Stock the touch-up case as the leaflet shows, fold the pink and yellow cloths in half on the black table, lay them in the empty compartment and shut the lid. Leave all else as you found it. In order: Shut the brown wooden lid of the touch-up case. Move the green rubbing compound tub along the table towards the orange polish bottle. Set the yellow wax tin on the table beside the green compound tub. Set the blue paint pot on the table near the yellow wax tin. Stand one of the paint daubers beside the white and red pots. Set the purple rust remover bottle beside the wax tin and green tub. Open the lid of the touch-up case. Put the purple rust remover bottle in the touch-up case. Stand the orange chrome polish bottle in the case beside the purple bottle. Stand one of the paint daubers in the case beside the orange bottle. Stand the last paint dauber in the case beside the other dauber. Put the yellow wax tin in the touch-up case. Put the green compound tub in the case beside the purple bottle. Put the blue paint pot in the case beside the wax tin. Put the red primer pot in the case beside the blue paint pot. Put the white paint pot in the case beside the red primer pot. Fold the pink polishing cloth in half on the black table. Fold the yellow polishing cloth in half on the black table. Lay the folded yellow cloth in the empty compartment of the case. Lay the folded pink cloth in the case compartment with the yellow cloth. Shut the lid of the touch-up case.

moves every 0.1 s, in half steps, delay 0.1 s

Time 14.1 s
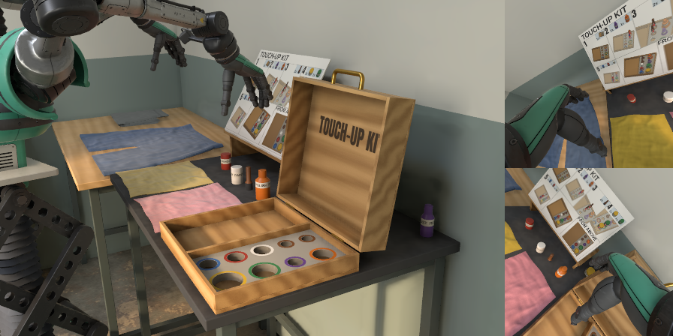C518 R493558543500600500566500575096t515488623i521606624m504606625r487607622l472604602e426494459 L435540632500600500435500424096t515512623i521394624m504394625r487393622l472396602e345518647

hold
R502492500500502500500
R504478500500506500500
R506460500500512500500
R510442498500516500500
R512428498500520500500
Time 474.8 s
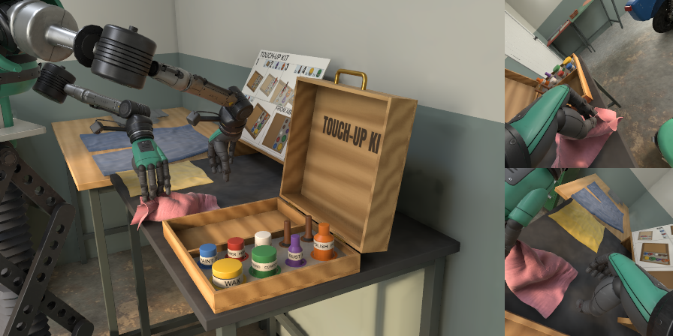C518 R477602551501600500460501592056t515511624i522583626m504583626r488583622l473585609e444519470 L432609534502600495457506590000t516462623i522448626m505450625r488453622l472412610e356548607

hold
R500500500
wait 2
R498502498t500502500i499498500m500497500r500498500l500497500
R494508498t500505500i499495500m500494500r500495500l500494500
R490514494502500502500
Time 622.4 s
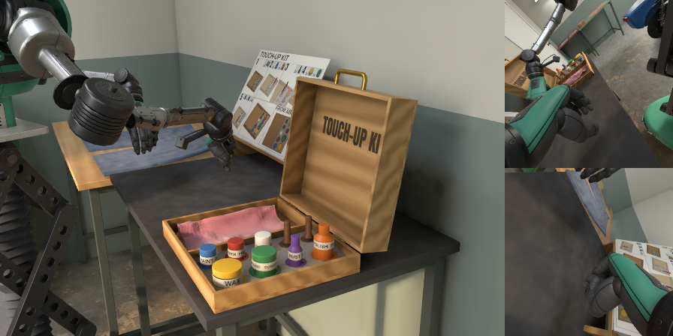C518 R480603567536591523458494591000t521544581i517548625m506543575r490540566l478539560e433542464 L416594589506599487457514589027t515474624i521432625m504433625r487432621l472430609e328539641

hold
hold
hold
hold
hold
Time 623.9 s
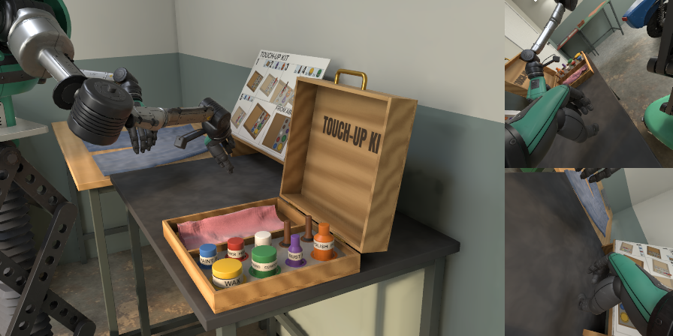C518 R480604568536591523458494591057t517510625i519591628m505573621r490540566l478539560e432542467 L415594589506599487457514589027t515474624i521432625m504433625r487432621l472430609e327539644

Rt499487497i504511497m501521500
hold
hold
hold
Rt500499500
hold
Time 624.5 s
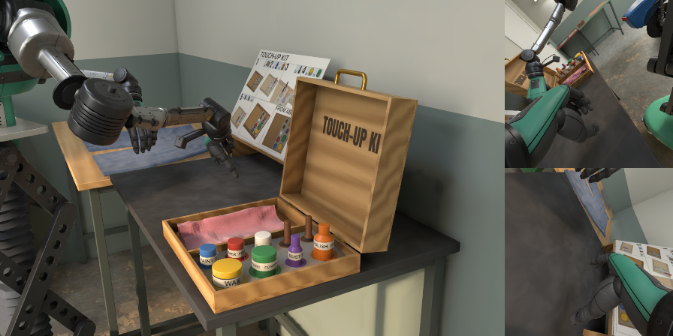C518 R480604568536591523458494591096t515488623i523606624m506606625r490540566l479539560e432542467 L415594589506599487457514589027t515474624i521432625m504433625r487432621l472430609e327539644

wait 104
R500498500t500503501i500497501m500499500
R502490496502504504500t500512501i500491501m500493500
R504482492504508506500t500517501i500486501m500488500
R506468484504512510500t500514500i500488500m500487500
R509458480506516516500t500512500i500489500m500487500
R511448476507520520500t500513500i500488500m500488500
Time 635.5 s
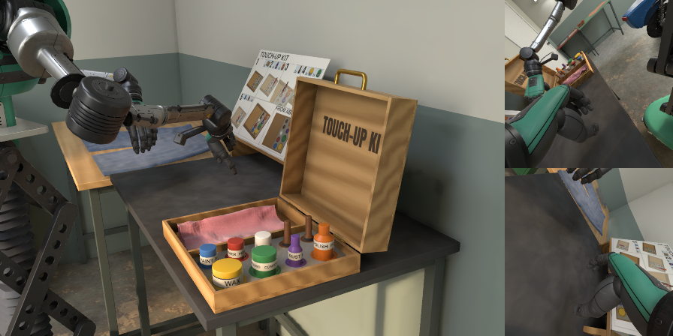C518 R480600566533592523463490592074t515504624i523592625m506594625r490540566l479539560e431541465 L415594589506599487457514589027t515474624i521432625m504433625r487432621l472430609e327539644

R511446474509522520500t500513500i500488500m500488500
R513442472509524520500t500511500i500489500m500488500
R513442470507524522500t500509500i500488500m500488500
R515442468507524522500t500508500i500493500m500489500
R517442468509524522500t500507499i500496499m500496499r500500499l500500499
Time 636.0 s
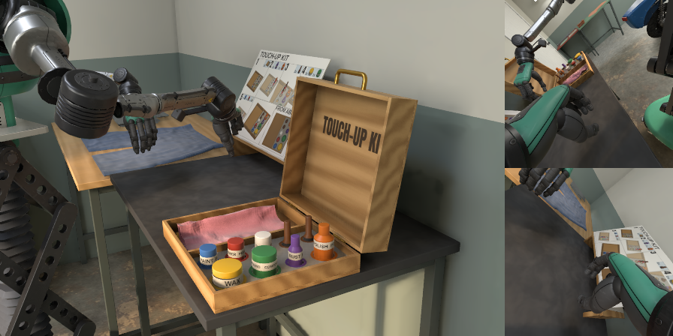C518 R483586559521595525485478596038t515521624i523573626m506575625r490540566l479539560e428537460 L415594589506599487457514589027t515474624i521432625m504433625r487432621l472430609e327539644

R519440469509524522500t500498500i500498500m500499500r499500500l501500500
R519440467507522520500t500499500i500499500e488494488
R521442465507522518500t501512498i500494499m500493499r500500499l500500499e488492488
R523444463508524516500t500501500i500498500m500499500r501500500l500500501
R525444461506524510500t500504499i500497499m500498499l500501500
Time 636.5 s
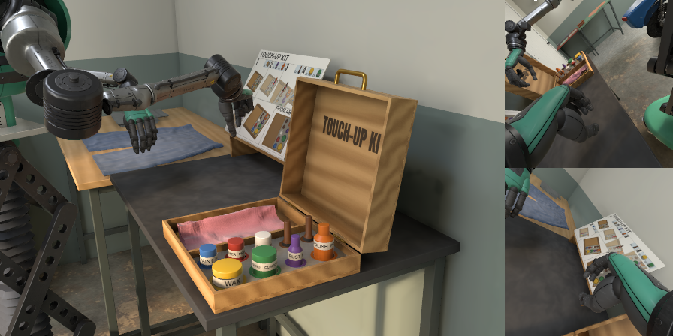C518 R487571551509595529510470595025t515527624i523567625m506568625r490540566l479539559e424536456 L415594589506599487457514589027t515474624i521432625m504433625r487432621l472430609e327539644

R525444461504524502500t499495501i500502501m500501501r500500501l500500501
R527444461504524498500
R527444459504524498500
R529442457504524498500
R533442455504524498500
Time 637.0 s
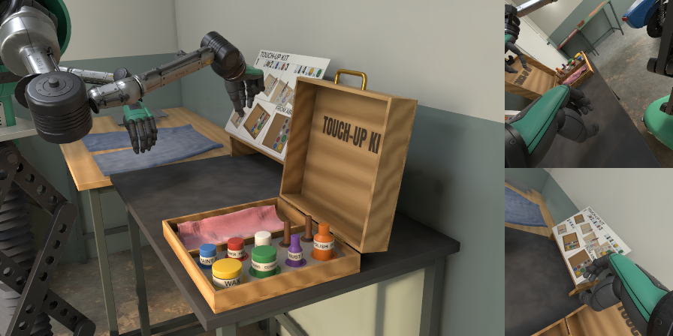C518 R494556540512594532531466589026t515527624i523568626m506567625r490540566l478539560e419537454 L415594589506599487457514589027t515474624i521432625m504433625r487432621l472430609e327539644

R535442455504524498500e494492492
R535442453504524498500e498488492
R535440453504524498500
R537440451504526496500
R541442453504526496500
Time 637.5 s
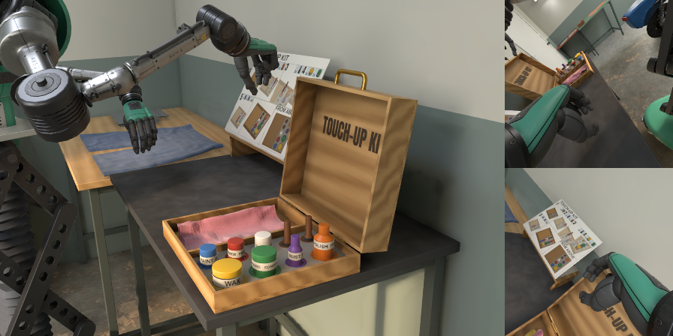C518 R504541528520592532549462579026t515526624i523568626m506567625r490540566l478539560e418536452 L415594589506599487457514589027t515474624i521432625m504433625r487432621l472430609e327539644

R545446455502524498500
R549452459502524498500
R553458464504524498500
R557468470508520500500e524476503
R561474474510514502500
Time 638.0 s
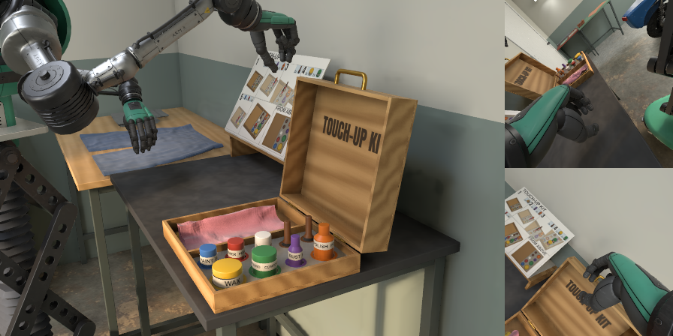C518 R516528517529591530564459565026t515526624i523568626m506567625r490540566l478539560e422532453 L415594589506599487457514589027t515474624i521432625m504433625r487432621l472430609e327539644

R563484478510512504500
R567490482512510504500
R574496486512510504500
R578500488512510506500
R574500490512510504500
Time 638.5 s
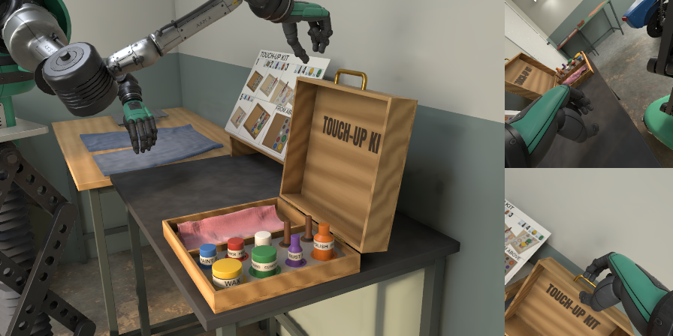C518 R533524512529589535572456553026t515526624i523568626m506567625r490540566l478539560e431525456 L415594589506599487457514589027t515474624i521432625m504433625r487432621l472430609e327539644

R564502492510508504500
R546502495506506502500
R528500497504504500500
R512498498
hold
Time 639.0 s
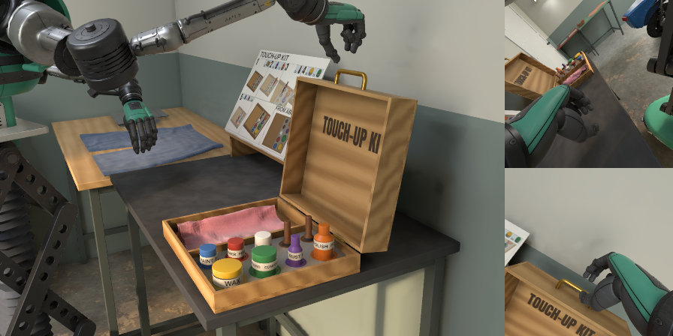C518 R548525510528587540577455546026t515526624i523568626m506567625r490540566l478539560e439516460 L415594589506599487457514589027t515474624i521432625m504433625r487432621l472430609e327539644

R500498500
R500500500
hold
R500504502
R502508504
R504510504
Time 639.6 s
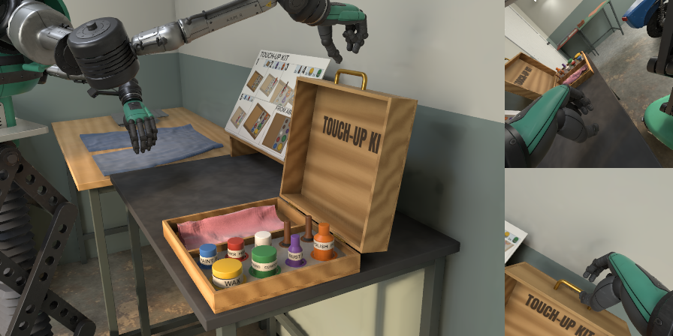C518 R548525510528587540577454545026t515526624i523568626m506567625r490540566l478539560e439516461 L415594589506599487457514589027t515474624i521432625m504433625r487432621l472430609e327539644

R504510504
R502510506
R502510506
R504510506
R504510504
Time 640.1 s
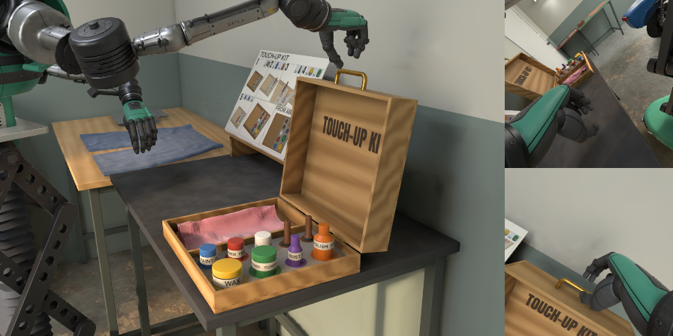C518 R549528511528587540577454545026t515526624i523568626m506567625r490540566l478539560e439516461 L415594589506599487457514589027t515474624i521432625m504433625r487432621l472430609e327539644

R502508504
R502510504
R504510504
R504510504
R502510506500500502500
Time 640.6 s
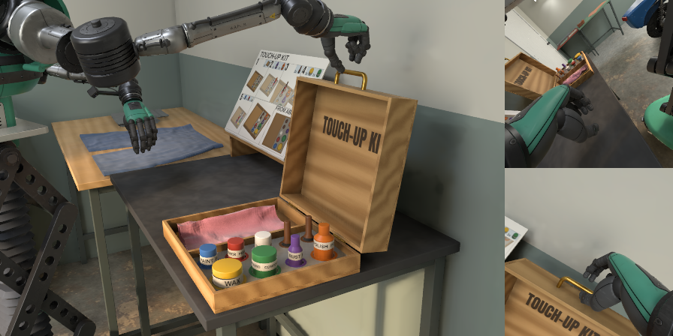C518 R550531512528587540577454545026t515526624i523568626m506567625r490540566l478539560e440516461 L415594589506599487457514589027t515474624i521432625m504433625r487432621l472430609e327539644

R502510506
R504508506
R504508504
R504510504
R502510504
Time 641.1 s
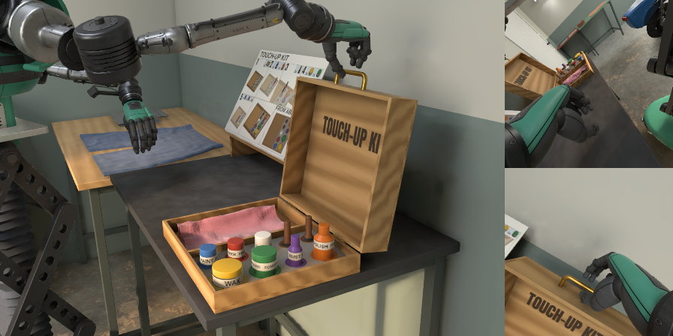C518 R551533514527587540577455545026t515526624i523568626m506567625r490540566l478539560e440515462 L415594589506599487457514589027t515474624i521432625m504433625r487432621l472430609e327539644

R502510506e502492500
R504508506
R504510504
R504510504
R502510506
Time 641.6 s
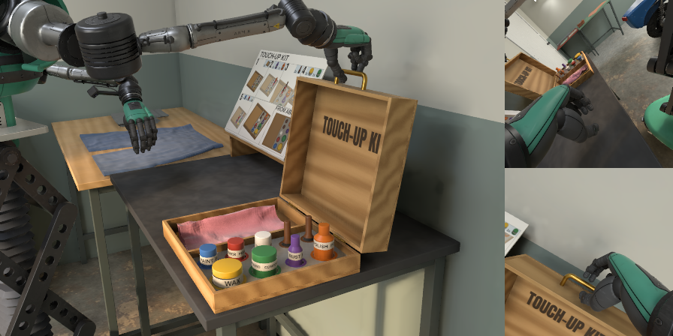C518 R552536515527587540577455545026t515526624i523568626m506567625r490540566l478539560e441513462 L415594589506599487457514589027t515474624i521432625m504433625r487432621l472430609e327539644

R502508506
R502506504
hold
hold
Rt500501500i500498500m500499500
Rt500505500i500494500m500495500
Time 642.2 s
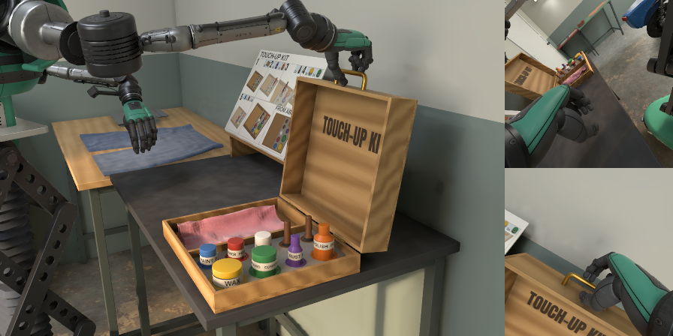C518 R553538516527587540577455545026t515527624i523568626m506567625r490540566l478539560e441513463 L415594589506599487457514589027t515474624i521432625m504433625r487432621l472430609e327539644

Ri500494500
Rt500504500i500494500m500495500
Rt500503500i500494500m500495500
Rt500503501i500494500m500495500
Rt500503500i500493499m500495500
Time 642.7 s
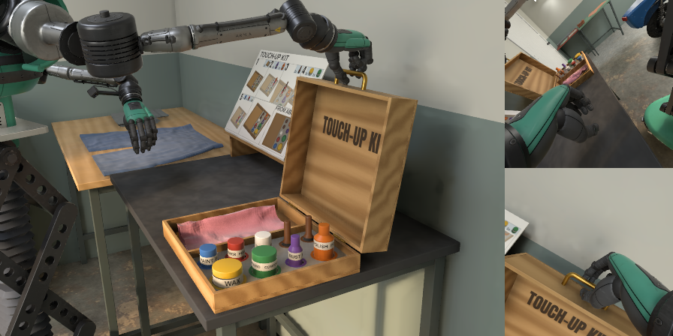C518 R553538516527587540577455545011t515532624i523558626m506560625r490540566l478539560e441513463 L415594589506599487457514589027t515474624i521432625m504433625r487432621l472430609e327539644

Rt500505500i500493500m500495500
Rt500506500i500499500m500495500
Rt500505500i500499499m500495500
Rt500505500i499499498
Rt501509497i498489497m500496498r500500499l500500499
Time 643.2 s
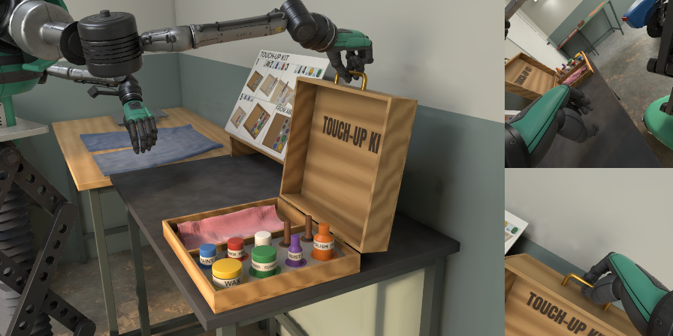C518 R553538516528587540577455545001t515538625i524555627m506552626r490540566l478539560e441513463 L415594589506599487457514589027t515474624i521432625m504433625r487432621l472430609e327539644

R498500498t502522490i496482493m499491494r500500497l501500497
Rt504532483i494477490m498486491
Rt504534482i493477490m498487492r500500497l501501497
Rt504534482m499491494r500500497l501500497
R492496498r500500497l500500498
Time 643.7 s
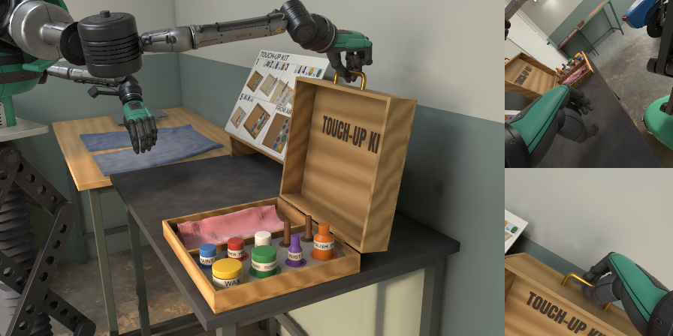C518 R553538516527587540577455545000t517541624i526552626m506544621r490540563l479540556e441513463 L415594589506599487457514589027t515474624i521432625m504433625r487432621l472430609e327539644

R486494498t503533482i492479490r500500497l500500498
R476492493
R468488489r500501497l500501498
R458486485498498500500
R451484479498498502500
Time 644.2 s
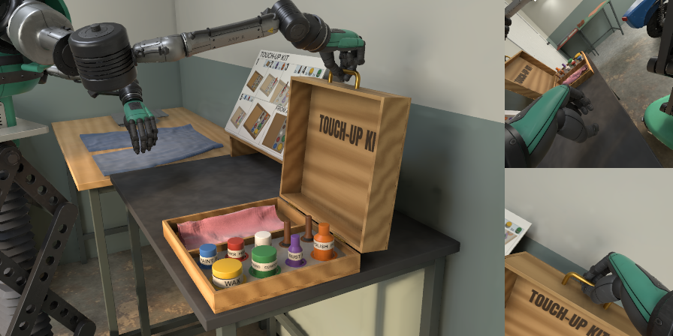C518 R548537514527587540577455544000t516542623i525552626m505543620r491540558l479540553e438518460 L415594589506599487457514589027t515474624i521432625m504433625r487432621l472430609e327539644

R443484474498498504500t503531483r499501499l500501498
R439486472498498504500e459530475
R437484470e457526475
R437486470498498504500r500501499l500501499
R439488470498498504500
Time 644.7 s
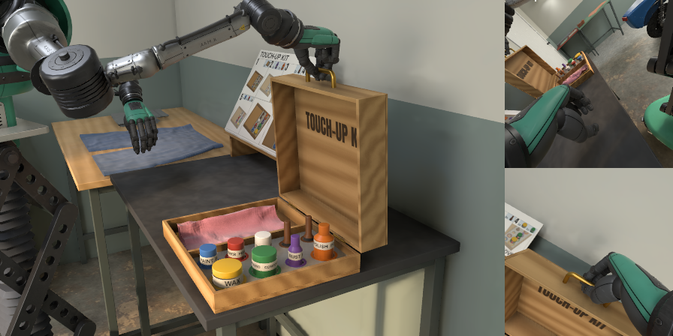C518 R534535507525589539578458546000t516542623i525552626m505543620r490541557l478541551e428527454 L415594589506599487457514589027t515474624i521432625m504433625r487432621l472430609e327539644

R437488470498498504500
R437490468
R437492468500498502500
R437494468498498504500e454518487
R437494468498498504500e452514487
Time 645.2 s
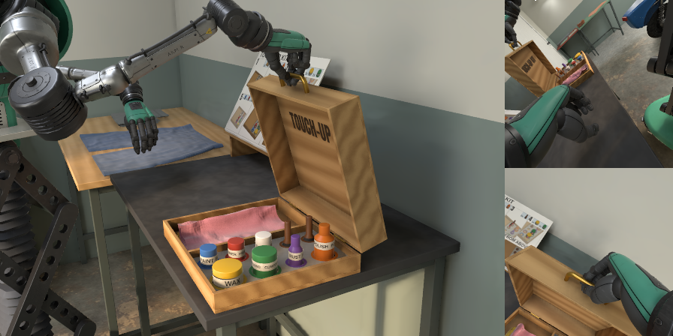C518 R519536500522590538580461546000t516542623i525551626m505543620r490542556l478542551e416535450 L416594589506599487457514589027t515474624i521432625m504433625r487432621l472430609e327539644

R437498468498498504500e452516489
R437502468e450520493
R439506468500498504500e450520495
R439508468500498504500e450516497
R441514470498498504500e448516498
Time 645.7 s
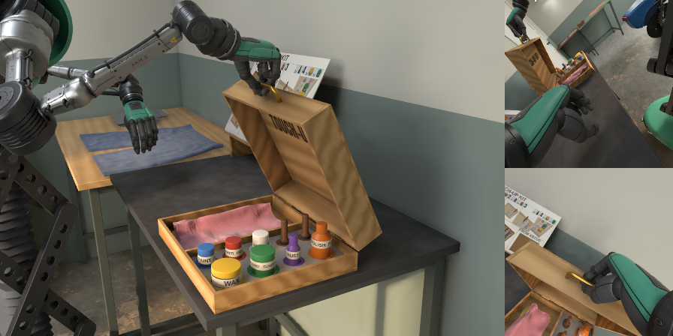C518 R504540493519591537581464547000t516542623i525551626m505543620r490542556l478542551e403540448 L416594589506599487457514589027t515474624i521432625m504433625r487432621l472430609e327539644

R441516468498498504500e448516500
R443520468e448516502
R445522468500498504500e446514502
R447526468500498504500
R449530470498498504500
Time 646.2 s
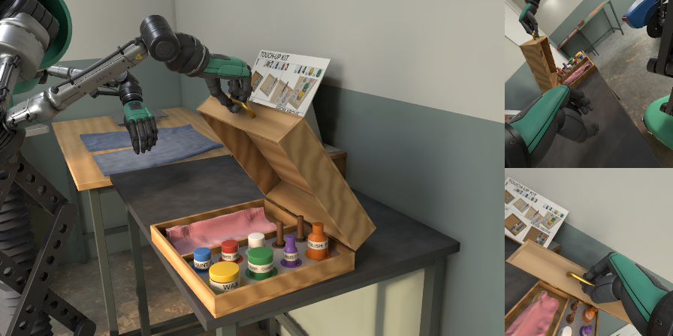C518 R490547486516592536582467547000t516543623i525551626m505543620r490542556l478542551e388545449 L415594589506599487457514589027t515474624i521432625m504433625r487432621l472430609e327539644

R449532472498498504500
R449534474498498504500t502530484i493481491r500501500
R451538475
R451540477502498500500
R453542479504498496500
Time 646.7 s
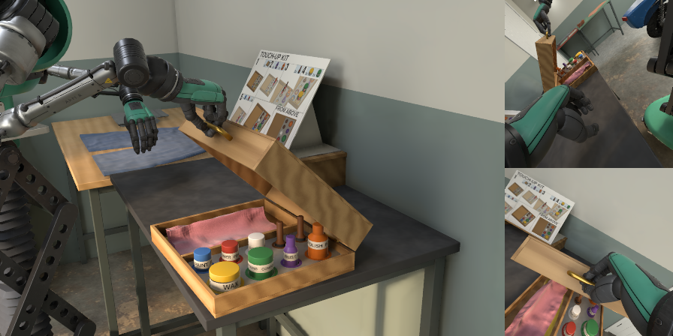C518 R478557480514593535582469548000t516543623i526551626m505542620r490543556l478542551e375549452 L416594589506599487457514589027t515474624i521432625m504433625r487432621l472430609e327539644

R455544481506498492500
R455546481508496490500
R456550483508496490500
R458552485506498490500e459520541
R460552487506498488500e465518541
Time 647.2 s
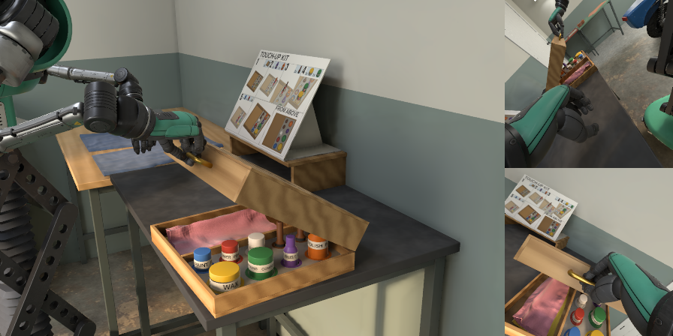C518 R468570475521589540580461546000t516544623i526550626m505542620r490543556l478542551e363555462 L416594589506599487457514589027t515474624i521432625m504433625r487432621l472430609e327539644

R462554489508496488500e471516537
R464556491508496488500e471502523
R466558491506498490500e470490507
R468560493506498490500e472482499
R472560495508498488500e480484495
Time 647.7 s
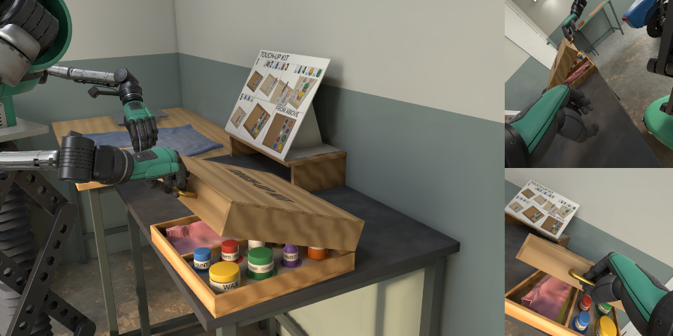C518 R460584471529584545575451543000t516544623i525550626m505542620r490543556l478542551e355557470 L416594589506599487457514589027t515474624i521432625m504433625r487432621l472430609e327539644

R474562495508498488500e488486494
R476562497506498488500e496494494
R480558499506498490500e502498496
R482552501504498492500e506500494
R486542504504498492500e508498492
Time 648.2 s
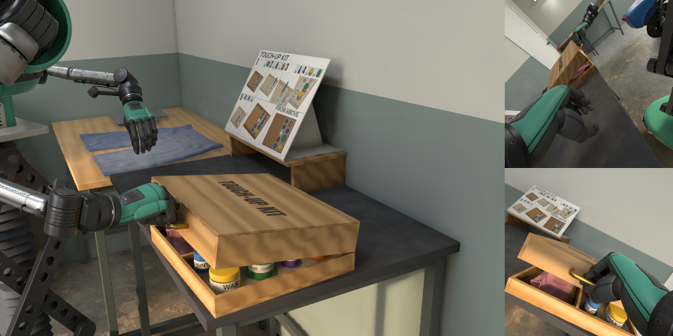C518 R456599469536578551570441540000t516545622i525550626m505542620r490543556l478542551e352555468 L415594589506599487457514589027t515474624i521432625m504433625r487432621l472430609e327539644

R490532504e508498490
R492520506502498496500t503528485i492481491e506496492
R492512506e502498494
Re500498498
Ri492480490
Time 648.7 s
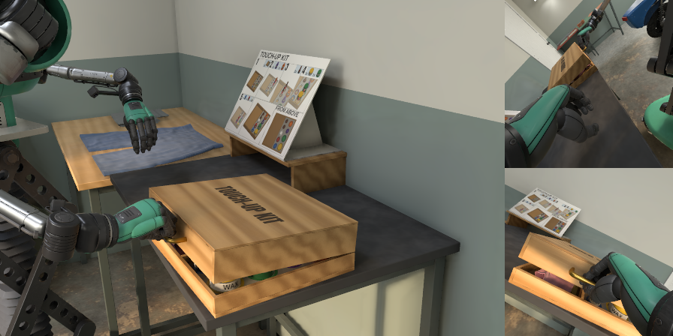C518 R455605468539576553567438540000t516545622i526550626m505542620r490543556l478542551e354554467 L415594589506599487457514589027t515474624i521432625m504433625r487432621l472430609e327539644

hold
hold
R496504506
R496508506
R496512504
R496512504
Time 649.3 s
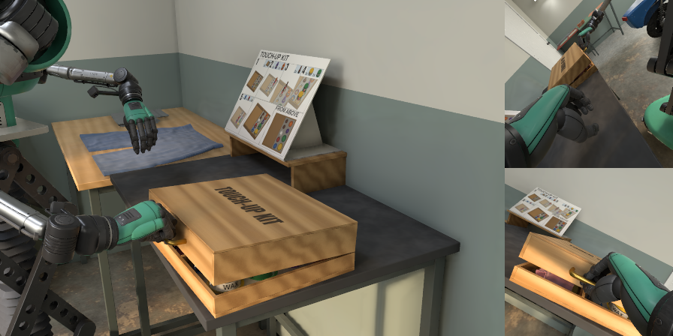C518 R455606468539576553568438540000t515545622i524550625m505542620r490543556l478542551e354554467 L415594589506599487457514589027t515474624i521432625m504433625r487432621l472430609e327539644

R496512506500500498500
R496510506
R496510504502498498500
R496510504502498498500
R496512504
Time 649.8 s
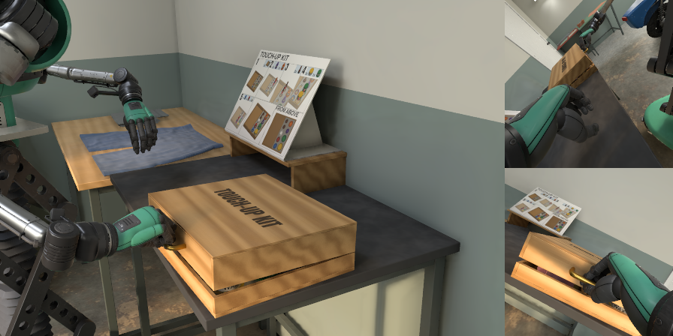C518 R454609468540575553567437539000t515545622i524550625m505542620r490543556l478542551e355556468 L415594589506599487457514589027t515474624i521432625m504433625r487432621l472430609e327539644

R496512506
R496510506
R496510506
R496510506
hold
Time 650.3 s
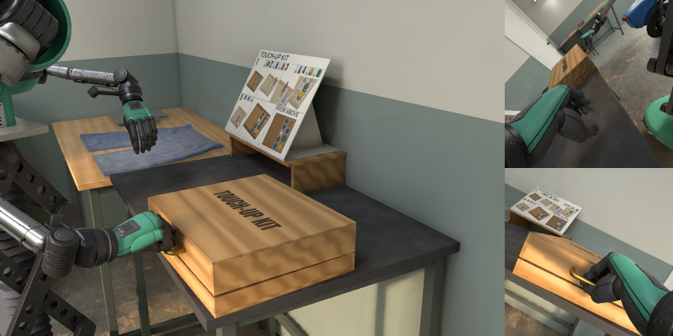C518 R454611468540574553567436539000t515545622i524550625m505542620r490543556l478542551e356557468 L415594589506599487457514589027t515474624i521432625m504433625r487432621l472430609e327539644

hold
R498502506
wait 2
R498502506
R498504506
R498506506
R498506506
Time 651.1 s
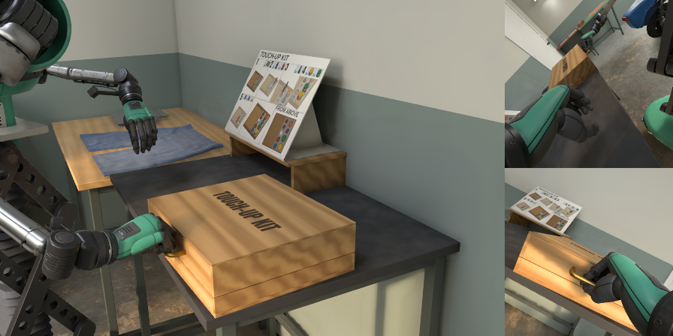C518 R454612468540574553566436539000t515545622i524550625m505542620r490543556l478542551e357557468 L415594589506599487457514589027t515474624i521432625m504433625r487432621l472430609e327539644

R498508506
hold
R498492498500500500500t503526486i493479490
hold
hold
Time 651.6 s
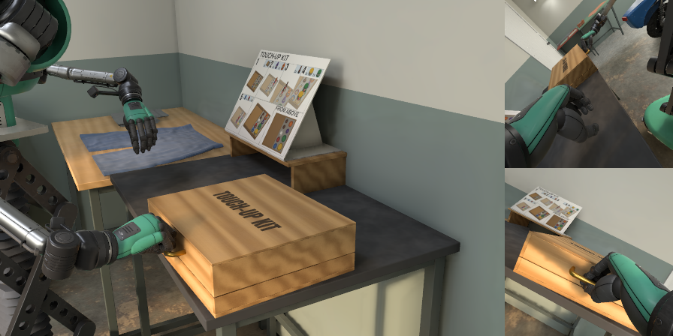C518 R454612468540574553566436539000t516545622i524551626m505543620r490543556l478542551e357557468 L415594589506599487457514589027t515474624i521432625m504433625r487432621l472430609e327539644

hold
hold
hold
R498492498500500500500
hold
hold
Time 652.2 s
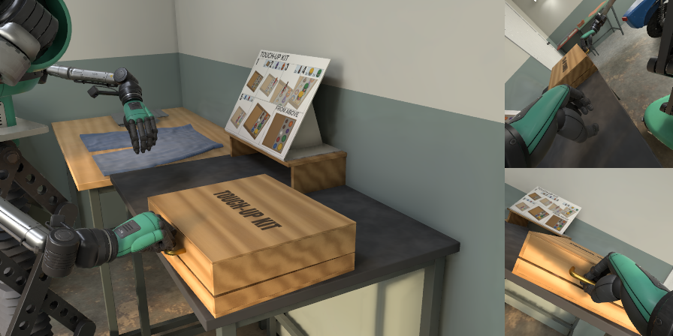C518 R454611468540574553567436539000t516545622i524551626m505543620r490543556l478542551e357557469 L415594589506599487457514589027t515474624i521432625m504433625r487432621l472430609e327539644

hold
Rt503525488i493479490
R498506500t501512495i497490496m500497499
Rt500500499i499500500m500501500
Rt500499500i499501500
Rt500499500i499501500m500502500
Rt500498500i500502500m499503501
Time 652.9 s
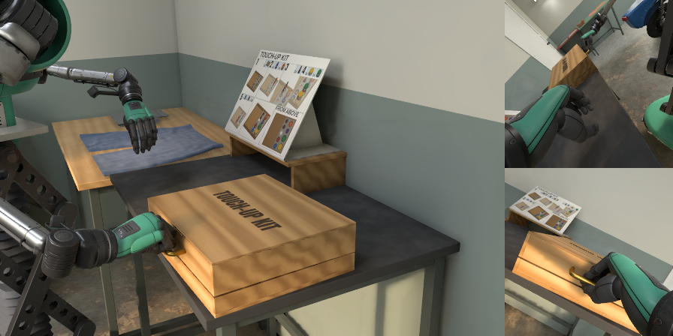C518 R454612468541574553567436539000t516543623i524553626m505543620r490543556l478542551e357557469 L415594589506599487457514589027t515474624i521432625m504433625r487432621l472430609e327539644

Rt500497500i500503500m499505501
Rt499489501i500507499m499514504r500498504l500499501
Rt498483501i500515500m501516503r500499504l501498505
Ri500511499m501519504r500497504l500498504
Rt499494501m502520505r500499505l501499506
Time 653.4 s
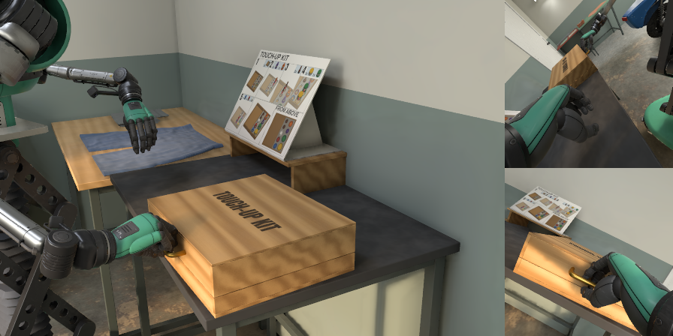C518 R453612467541574553567436539009t516532624i524561626m504551621r490541559l478541552e357557468 L415594589506599487458514589027t515474624i521432625m504433625r487432621l472430609e327539644

R506498504m502521506r500499505
Rt500502500m503522505r500501503l501499504
Rm503523505r500500502l500500502
Rm503523505l500500501
Rm503523505
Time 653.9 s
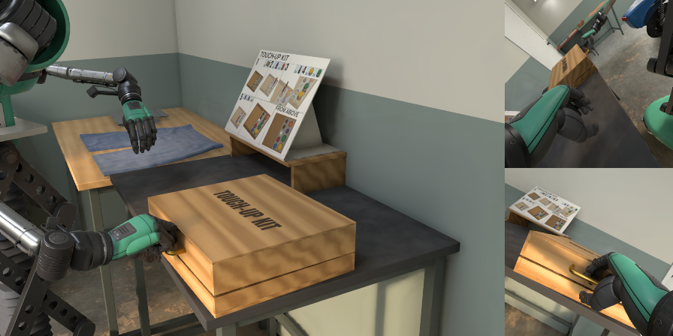C518 R453612466541574553567436538022t515527624i524567625m506560622r490540565l479539559e356557468 L415594589506599488458514589027t515474624i521432625m504433625r487432621l472430609e327539644

Rm502523505
hold
Rm501521504
hold
hold
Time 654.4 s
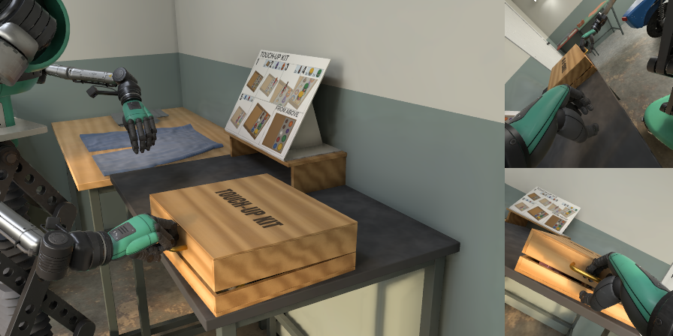C518 R453611466541574553567436538025t515527624i524567625m507567625r490540566l479539559e356557469 L415594589506599488457514589027t515474624i521432625m504433625r487432621l472430609e327539644

R510500510m500517502
R508502510
R504506508
R502506506m499515502
R500504506m499513502
R500500504m500511502
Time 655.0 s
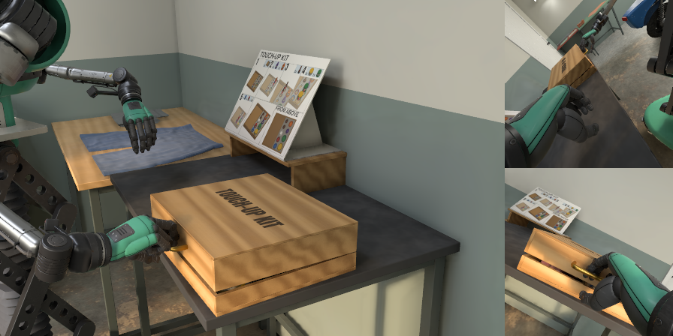C518 R452612466541574553566436538028t515527624i524568625m506572626r490540566l479539559e356557469 L415594589506599487457514589027t515474624i521432625m504433625r487432621l472430609e327539644

R500500504i500498500m500509502
Rm500508502
Ri499496500m500506501
R502500504m500505501
Rm501503501
Ri500496499m501503500
R502502502i500496499m501502500
R500506502m500502500
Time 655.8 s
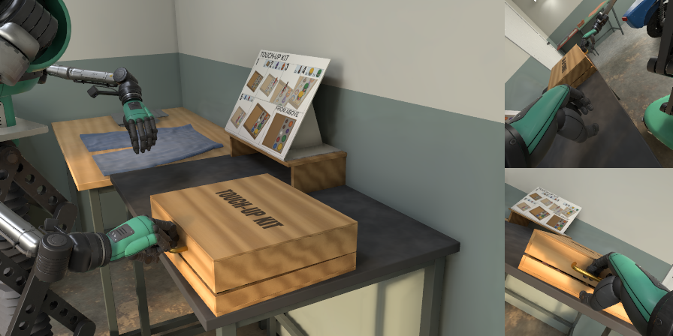C518 R452612466541574553567436538027t515527624i523567626m506571627r490540566l479539559e356557469 L415594589506599487457514589027t515474624i521432625m504433625r487432621l472430609e327539644

R500506502m500502500
R500506502m500501500
R500506502
R500508502m500501500
hold
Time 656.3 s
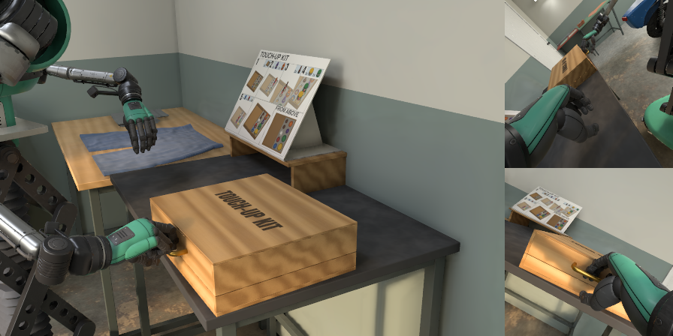C518 R452614467541574553566436539026t515527624i523566625m506569626r490540566l479539559e357558469 L415594589506599487457514589027t515474624i521432625m504433625r487432621l472430609e327539644

Rm500500501
Rm500500501
Rm500499500
Ri500504500m497495499
Ri500506500m497492498
Ri501507500m497496499
Ri500501500m499500500
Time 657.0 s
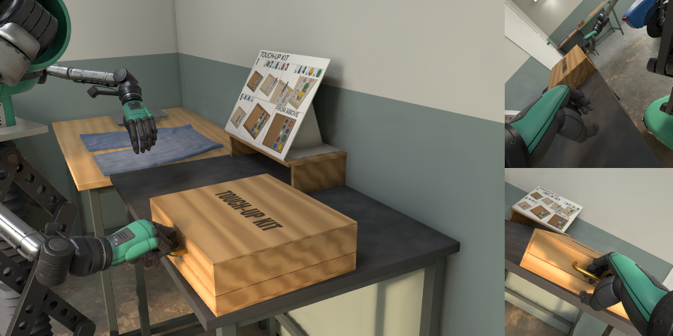C518 R452614467540574553566436539024t515527624i524571625m504563625r490540566l479539559e357558469 L415594589506599487457514589027t515474624i521432625m504433625r487432621l472430609e327539644

Ri500498500m501502500
Ri500497500m501502500
Ri500498500
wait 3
R500496500
R500490500
R500484500i499500500
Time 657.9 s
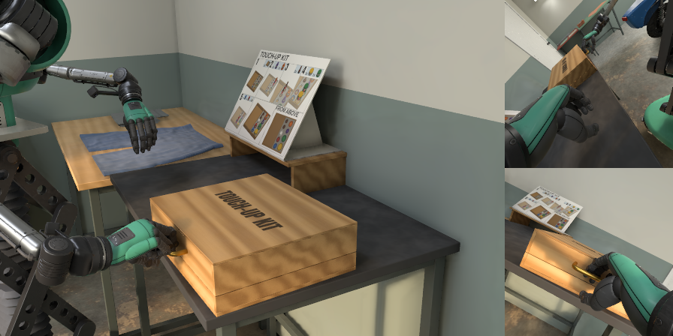C518 R452614467540574553567436539025t515527624i524569625m504565625r490540566l479539559e357558469 L415594589506599487457514589027t515474624i521432625m504433625r487432621l472430609e327539644

R500480500i498500500
R500478498e490488490
R498476498e488482486
R496476498e488480486
R492474498i499500500e486478486
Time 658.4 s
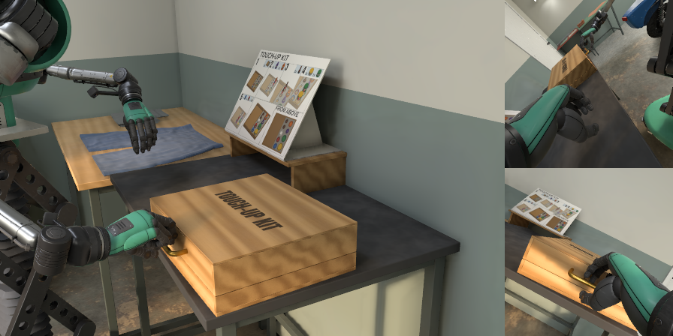C518 R451609466540575553567436539025t515527624i522569625m504565625r490540566l479539559e355555467 L415594589506599487457514589027t515474624i521432625m504433625r487432621l472430609e327539644

R488474496e483472481
R482472493e481466479
R478472489e481462479
R474476489e481462479
R476480489e482466483
